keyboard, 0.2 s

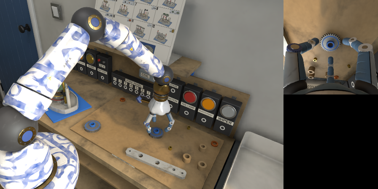R 107 633 724, 0 100 1, 76 0 64, 71, tips 0 -43 146, 38 22 147, -38 22 147. Base. Camera 685, 4 55 84, 100 -7 0

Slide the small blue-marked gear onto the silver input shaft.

> f13 s1
